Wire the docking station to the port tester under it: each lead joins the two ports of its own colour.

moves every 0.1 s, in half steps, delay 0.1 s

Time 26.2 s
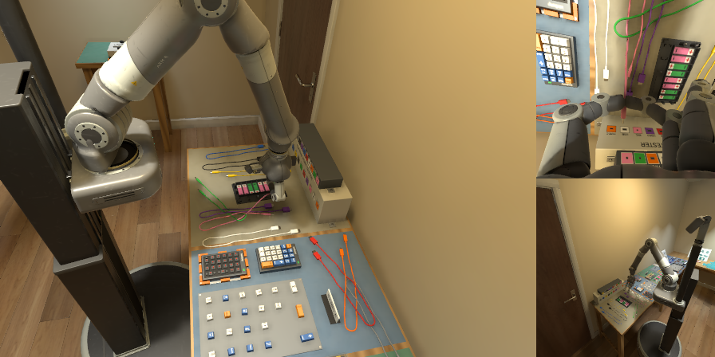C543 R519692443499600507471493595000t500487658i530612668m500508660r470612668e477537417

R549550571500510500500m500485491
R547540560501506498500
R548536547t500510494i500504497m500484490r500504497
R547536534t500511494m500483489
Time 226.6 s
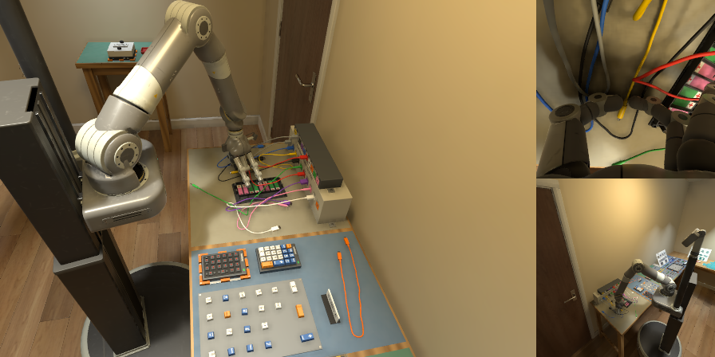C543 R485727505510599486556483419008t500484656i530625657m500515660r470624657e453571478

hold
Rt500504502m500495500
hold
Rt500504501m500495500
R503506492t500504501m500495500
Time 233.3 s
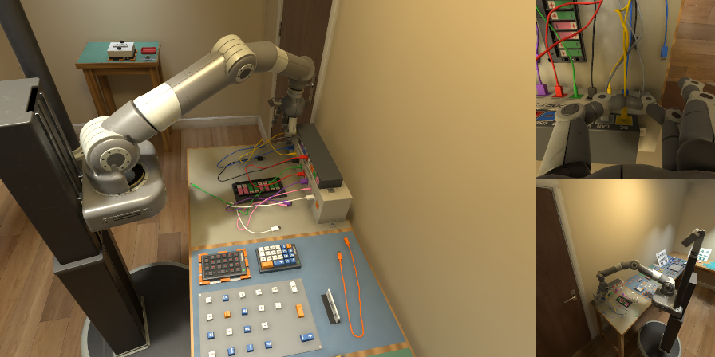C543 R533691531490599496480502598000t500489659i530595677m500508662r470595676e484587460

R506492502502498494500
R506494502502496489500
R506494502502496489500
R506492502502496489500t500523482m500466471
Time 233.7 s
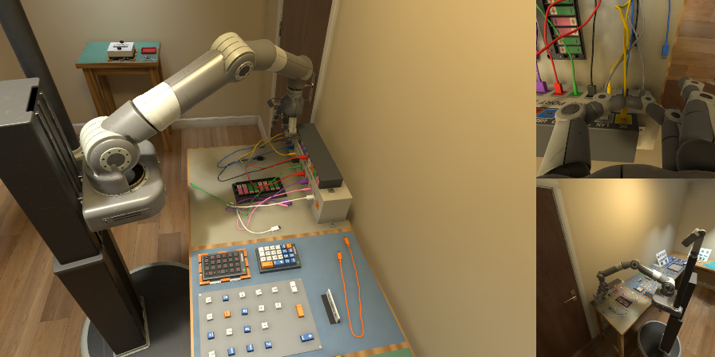C543 R533691531494600497478502597000t500489660i530595677m500508662r470595676e483585459

R506492502504496490500
R506490502505496489500
R506490502503496488500
R506490502503496488500
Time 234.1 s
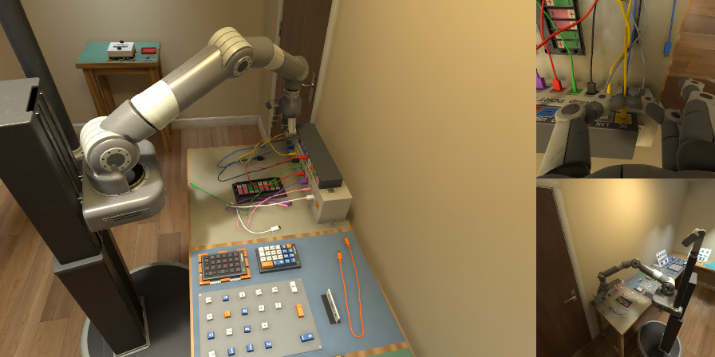C543 R533691531501600498475502597000t500489660i530595677m500508662r470595676e481581458

R505488503503496488500
R507488504505496489500
R513488506504496490500
R519486507
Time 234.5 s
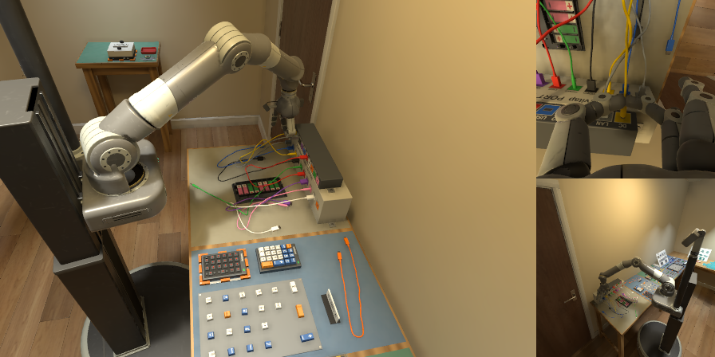C543 R533691531506600500473502596000t500488660i530595677m500508663r470595676e480578457

R526486507502498494500
R530486505
R530486505
hold
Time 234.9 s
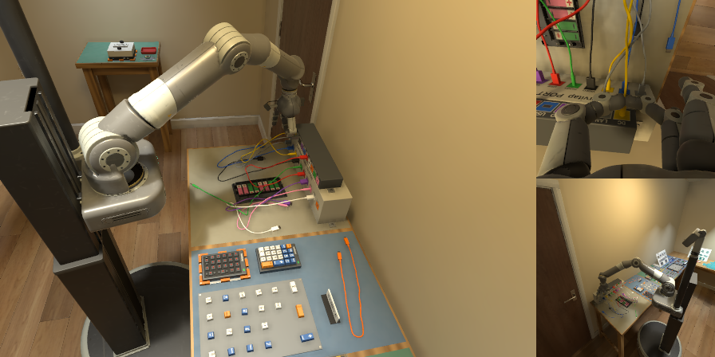C543 R534691531506600499473503596000t500488661i530595677m500508662r470595676e480579458

hold
R521492501502498497500t500524481i500500499m500466471
R512494500502500497500t500518486i500508496m500474479r500508496
R504496500501500498500t500505493i500520488m500492491r500517491
R498494499500500500500t500496497i500522486m500506497r500523487
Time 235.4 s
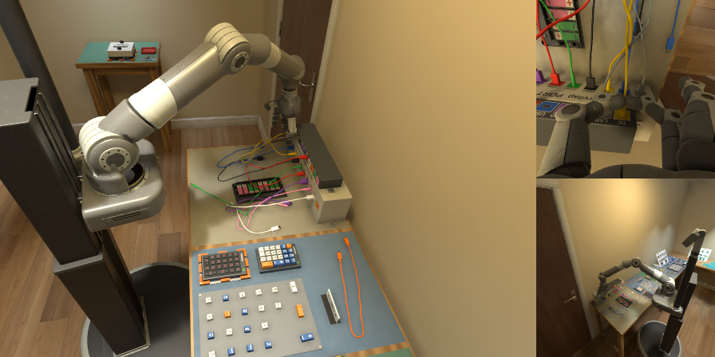C543 R534691531506600499473502596000t500488661i530597675m500508662r470596675e480579458

R494478498t500494498i500519486m500508498r500517489
R486460500t500494499i500512491m500508500r500513489
R460460496t500496500i500507494m500504501r500505496
R438474494t500499500i500504497e476454482
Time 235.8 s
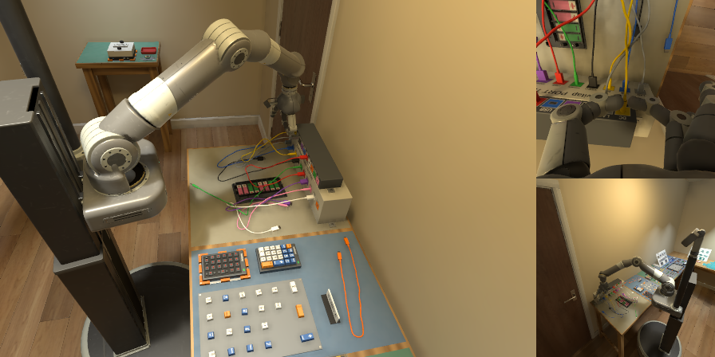C543 R533686531506600500473502596007t500484658i530621660m500515660r470617663e479576457

R429496512502498501500m500499500r500505496
R429516533506498506500r500505496
R433532554506498509500
R440540561509496508500
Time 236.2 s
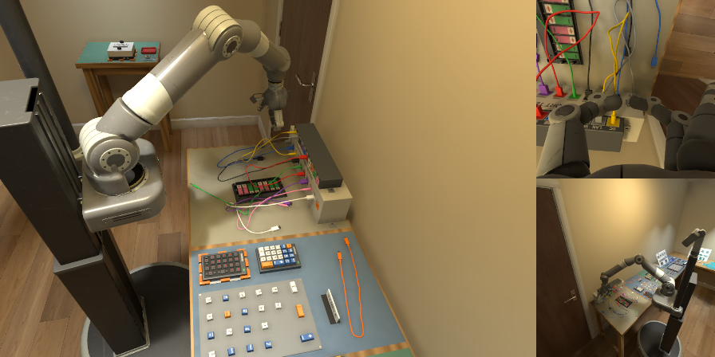C543 R518685534505600502472499596009t500482658i530625656m500515660r470623659e474569455

R443540561509496508500r500502498
R449534555509498508500
R463526540507498504500
R477516526505498503500r500503497
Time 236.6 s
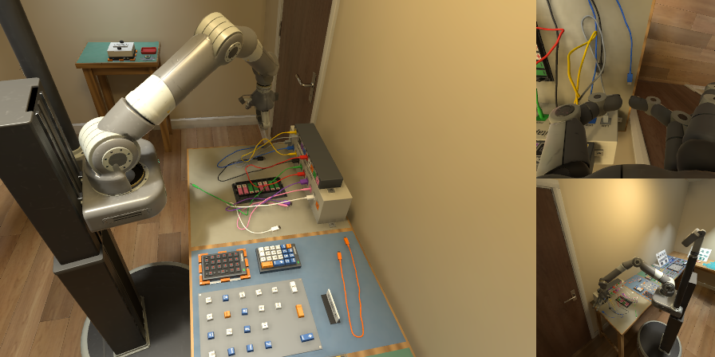C543 R505693547498600508471492595009t500483658i530625657m500515660r470623659e474575462

R489506514
hold
hold
hold
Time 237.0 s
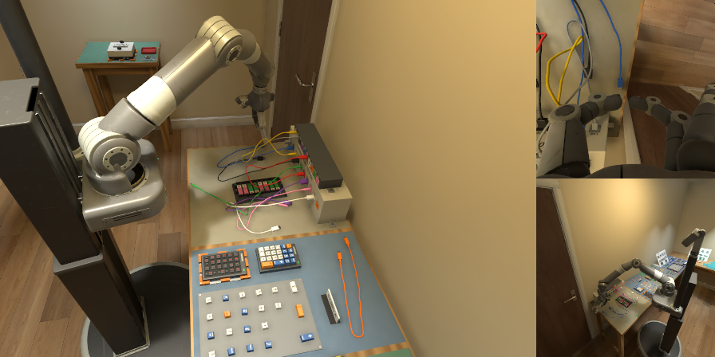C543 R501696551497599510470490595009t500482658i530625657m500515660r470622659e474577464

hold
R499520497
R499542497
R500564500
R502574501
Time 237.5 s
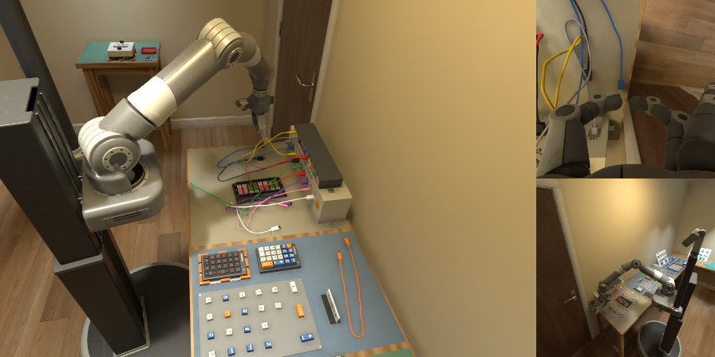C543 R501700550497599510470490595009t500482658i530625657m500515660r470622659e475579465

R501580498
R501580498
R500572500
R500560500
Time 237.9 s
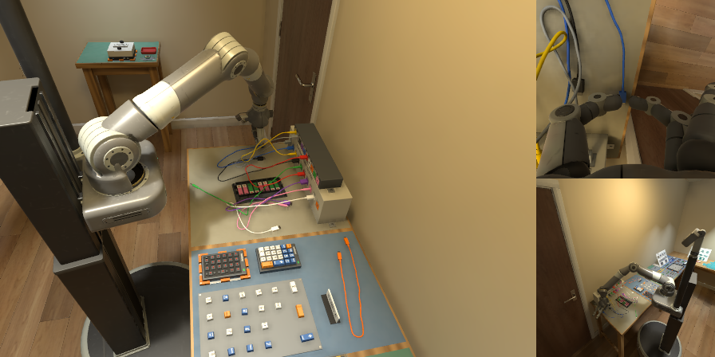C543 R502718550497600509470490595009t500483658i530625657m500515660r470622659e478590469

R498542499
R500524500
R500508500
hold
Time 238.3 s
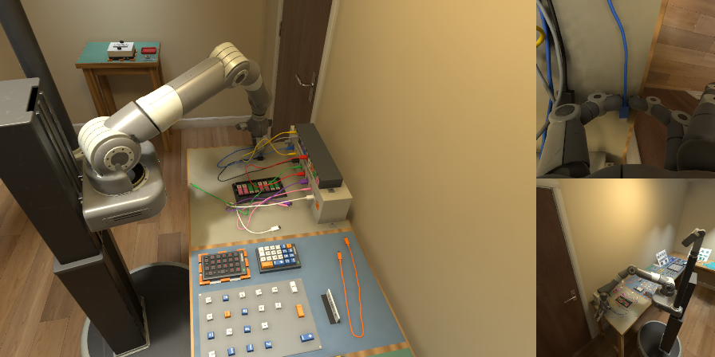C543 R501727550497599509470490595009t500483657i530625657m500515660r470622659e479596471

hold
Rt500504501m500495500r500502498
hold
Rm500495500
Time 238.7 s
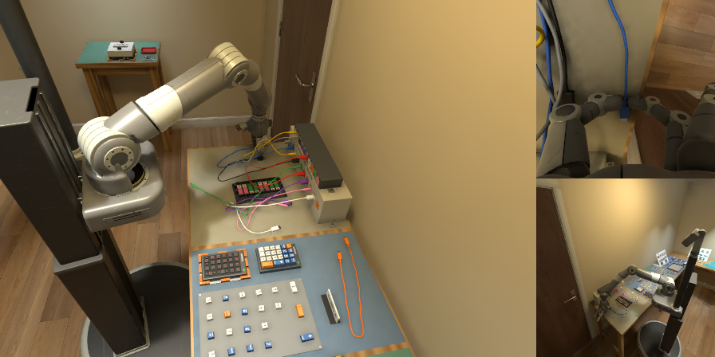C543 R502727550497600509470490595005t500484657i530625657m500513660r470622660e479596471

Rt500504501m500495500r500503497
Rm500495500
Rt500500501m500500499
Rt500502498i500498501m500494496r500503498
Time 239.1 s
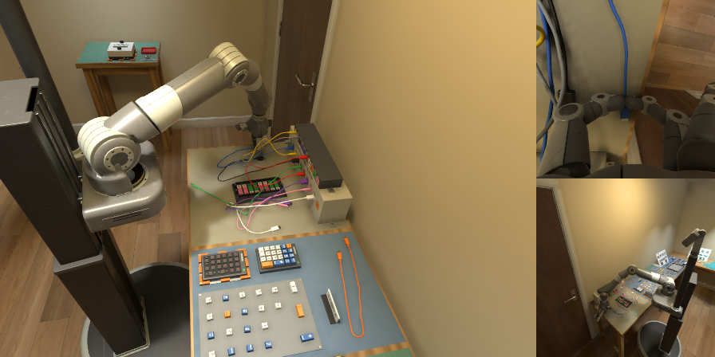C543 R502727550497600510470490595000t500487658i530625657m500509661r470621661e479596471

Rt500503498i500497502r500502498
R499498502i500496503m500494498r500500499
R500488500i500496504r500497502
R500470500m500493497r500495504
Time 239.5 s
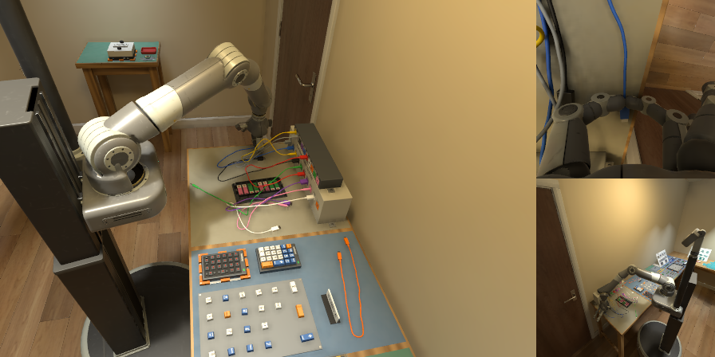C543 R501727551497599510470490595000t500487658i530621659m500508660r470621660e479596471

R500450500t500504498i500494505m500493496
R501436498t500505497i500497502m500492495r500494504
R501426498500502500500i500498501m500491495r500493505e496456476
R501420498t500506497i500496503r500493505
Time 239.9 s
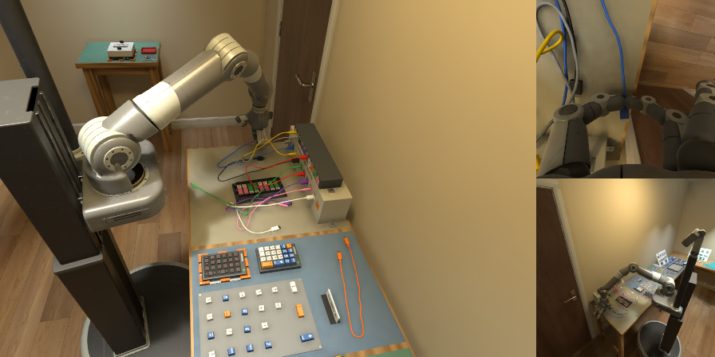C543 R502716550497599510470490595000t500487658i530616664m500508660r470615664e478589469

R501418498i500493505m500490494r500495504
R497416498t500507496i500493505m500489493r500495503
R492414497i500496502m500488493r500497502
R476418485t500508496i500498501r500499500
